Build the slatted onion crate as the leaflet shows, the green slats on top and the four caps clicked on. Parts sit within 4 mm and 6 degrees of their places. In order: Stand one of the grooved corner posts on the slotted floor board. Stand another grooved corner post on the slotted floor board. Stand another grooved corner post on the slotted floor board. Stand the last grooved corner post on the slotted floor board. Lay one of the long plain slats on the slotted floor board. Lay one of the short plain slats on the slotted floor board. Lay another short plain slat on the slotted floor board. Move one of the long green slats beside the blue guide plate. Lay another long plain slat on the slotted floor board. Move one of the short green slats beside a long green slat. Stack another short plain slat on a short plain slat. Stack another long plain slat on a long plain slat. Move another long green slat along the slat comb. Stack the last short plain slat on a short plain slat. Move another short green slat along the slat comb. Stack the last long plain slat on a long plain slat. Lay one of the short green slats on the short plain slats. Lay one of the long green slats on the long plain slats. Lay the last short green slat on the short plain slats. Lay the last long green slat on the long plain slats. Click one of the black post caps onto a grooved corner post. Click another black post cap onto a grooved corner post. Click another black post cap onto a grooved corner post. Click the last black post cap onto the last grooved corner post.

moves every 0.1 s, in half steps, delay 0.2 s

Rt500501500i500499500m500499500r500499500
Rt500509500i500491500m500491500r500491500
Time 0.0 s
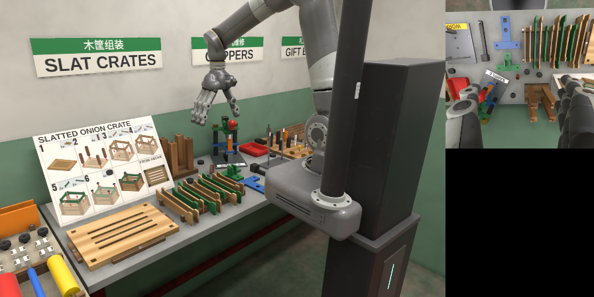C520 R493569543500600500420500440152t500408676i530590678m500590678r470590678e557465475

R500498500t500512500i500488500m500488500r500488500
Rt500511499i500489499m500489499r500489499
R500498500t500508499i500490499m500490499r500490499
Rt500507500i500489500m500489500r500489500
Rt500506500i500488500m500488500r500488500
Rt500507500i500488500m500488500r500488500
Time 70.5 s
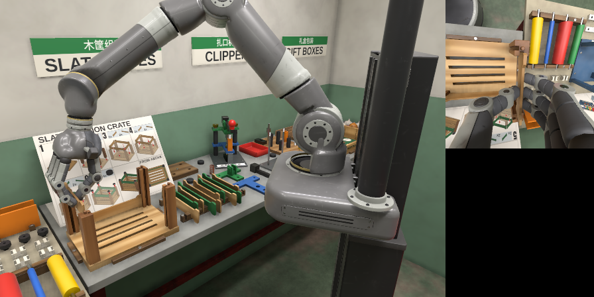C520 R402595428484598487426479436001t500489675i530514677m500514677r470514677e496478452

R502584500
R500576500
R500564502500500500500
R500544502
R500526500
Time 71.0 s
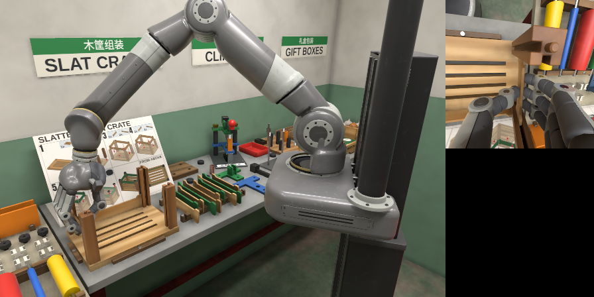C520 R402618428484598487426480436001t500489675i530514677m500514677r470514677e486488453

R500512500
hold
hold
Rt500506498i500497499m500497499r500497499
R500500502t500500499i500499500m500499500r500499500
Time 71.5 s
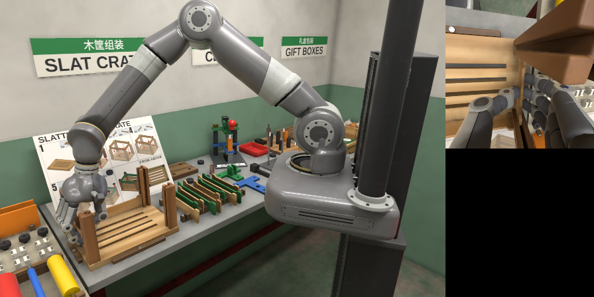C520 R402623428484598487426479436001t500489675i530514677m500514677r470514677e485489453

R500498502t500498500i500502500m500501500r500502500
R500498500t500497500i500503500m500503500r500503500
Rt500497500i500504500m500504500r500504500
Rt500491500i500506500m500506500r500506500
Ri500503500m500504500r500503500
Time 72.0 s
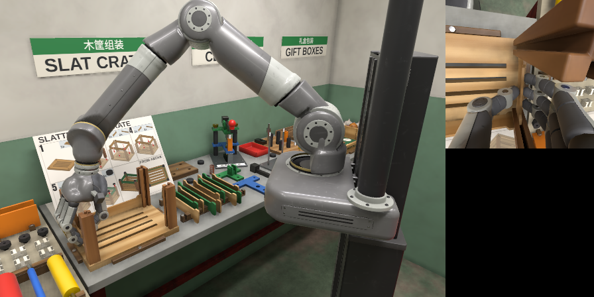C520 R402622428484598487426479436007t500486675i530517677m500517677r470517677e485489453

Rm500502500
R500496500r500500501
R502484500
R506470503t500503501i500497501m500497501r500497501
R521456518t500501500i500500501m500500501r500499500
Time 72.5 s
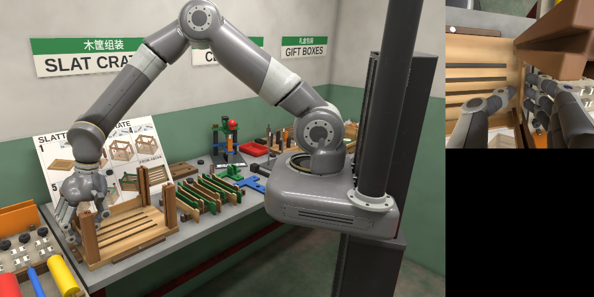C520 R402621428484598487426479436018t500478675i530520678m500520678r470520678e486488453

R538450537t500506498i500497499m500497499r500497499
R561456557498500502500t500502499i500498499m500498499
R578466570t500507498i500496499m500496499r500496499
R586480577t500500501i500500501m500500501r500499500
R588492578498500500500t500505498i500498499m500498499r500497499
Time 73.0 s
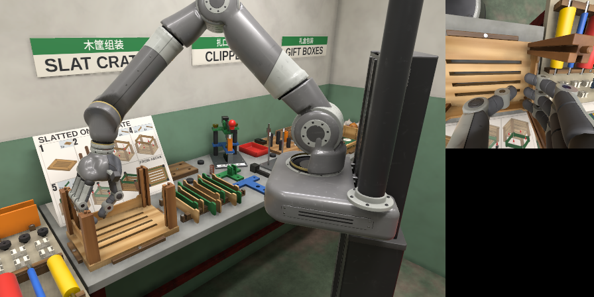C520 R415610440482598487426478436011t500483675i530517677m500517677r470517677e500476460

R588500578t500497502i500501501m500501501r500501501
R588500580498498502500t500497501m500500501
R588500580i500501501m500500501r500501501
R588500580498500500500
R588500578
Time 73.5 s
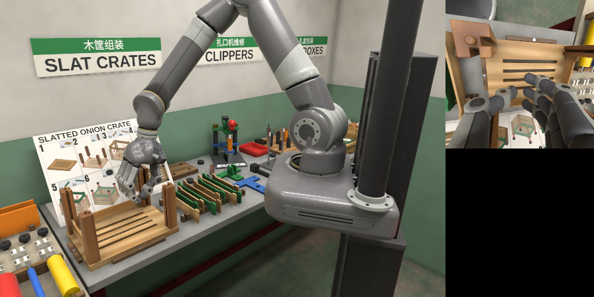C520 R440608462481597485427476436011t500482675i530517678m500517678r470517678e519468471

R588500578498500500500
R588500578
R588500580498500500500
R588502580
R588502578498500502500
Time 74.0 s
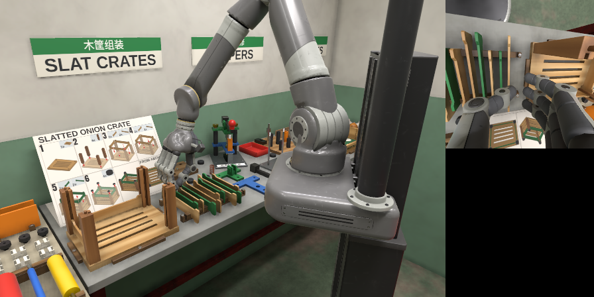C520 R464608484480597483428474436012t500481676i530517678m500516678r470517678e538465478

R586500577
R588502578
R586508577500500500500
R585518577
R574528567498500500500
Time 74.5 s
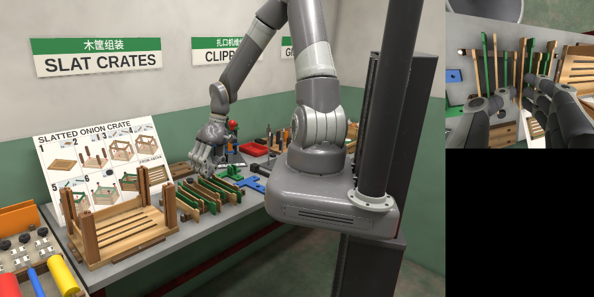C520 R489609505478596482428472437012t500481676i530517678m500516678r470517678e554465484

R558534552
R535534532
R514532512
R502520502
hold
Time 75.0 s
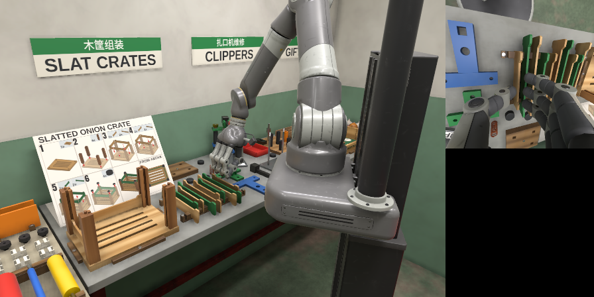C520 R502618517478596481428471437012t500481676i530517678m500516678r470517678e561471494

hold
hold
hold
R500512498
R501522496500500502500
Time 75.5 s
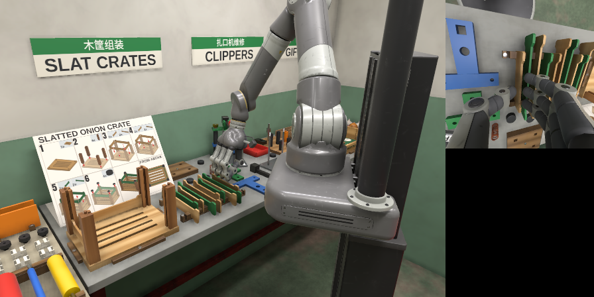C520 R502619517478596481428471437012t500481676i530517678m500516678r470517678e561471494

R501526496
R502524500
R500522500
R500518500
R500510500
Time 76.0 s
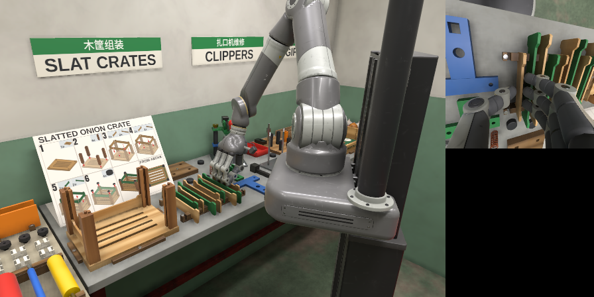C520 R502625517477596481428470437012t500481676i530517678m500516678r470517678e560475500

hold
Rm500501500
Rt500503500m500500499
Rt500504500m500499500
Rm500500501
Rt500504500m500501500
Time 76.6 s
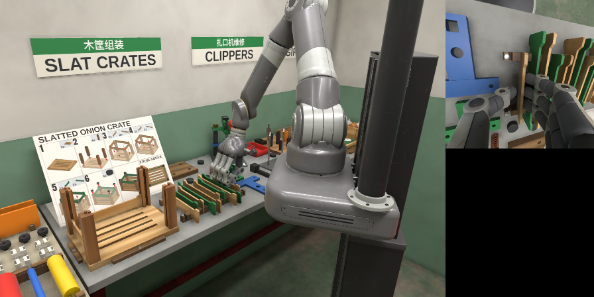C520 R502626517477595481428470437010t500483676i530516678m500516678r470516678e560476500

Rt500504500
Rt500504500m500501500
Rt500504500
Rt500499500
Rt500503498i500498499m500498499r500498499
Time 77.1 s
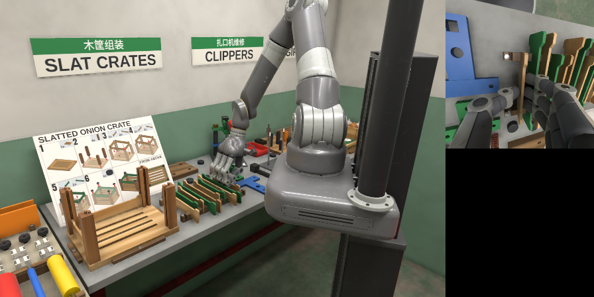C520 R502626517477595481428470437004t500489676i530516678m500516678r470516678e560476500

Rt500507496i500495498m500496498r500495498
Rt500512494i500493497m500493497r500493497
Rm500494498
Ri500494498r500494498
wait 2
R498496498
R498490498502500498500
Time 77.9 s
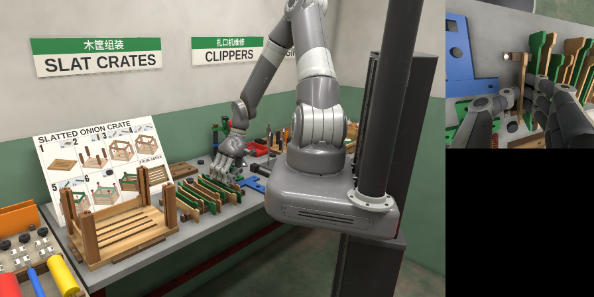C520 R502626517477596481428470437001t500490674i530515677m500515677r470515677e560476500

R498486498505500495500
R496484497505500493500
R496482497508500491500
R498478498510500489500
R498468498508500489500
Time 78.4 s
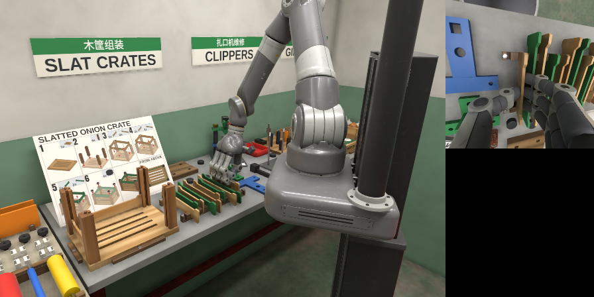C520 R502623517482597485427477436001t500490674i530515677m500515677r470515677e555471495

R497460495505500493500
R484452485503500496500
R466446470
R447440453
R433436440
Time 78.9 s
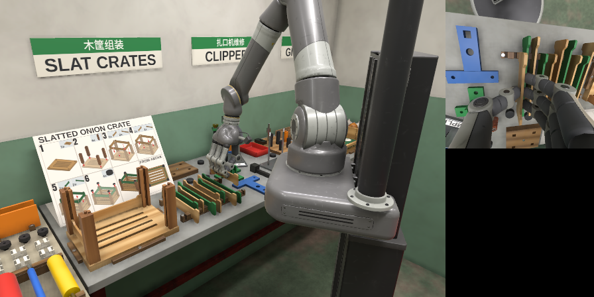C520 R498611513488599490426484435001t500490674i530515677m500515677r470515677e551463481

R428436433
R426436433
R428436435
R428434435
R426436433
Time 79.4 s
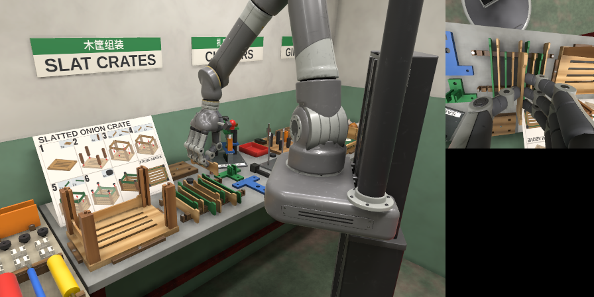C520 R478593495488599490426485435001t500490674i530515677m500515677r470515677e547457463

R422440432
R419460428
R417480427
R422502432
R437518443
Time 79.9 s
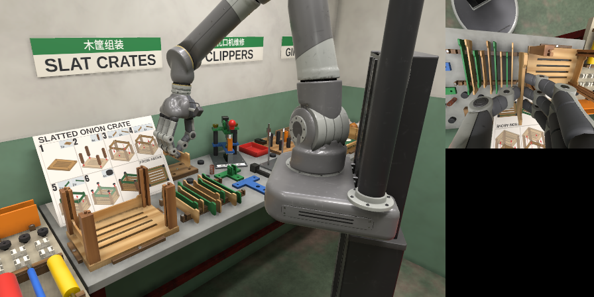C520 R457580475488599490426485435001t500490674i530515677m500515677r470515677e543456457

R462526463
R482526485
R495518495
hold
hold
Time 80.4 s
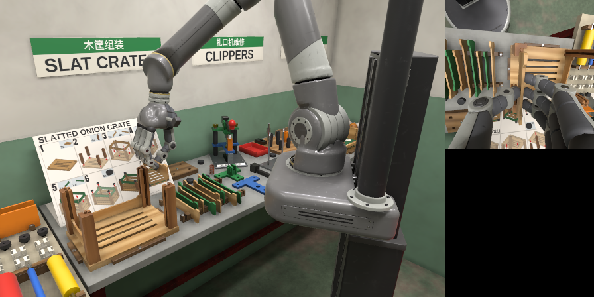C520 R447585466488599490426484435001t500490674i530515677m500515677r470515677e535459462

hold
R500508502498500502500
R498518502497500504500
R498524502497500504500
R500522500
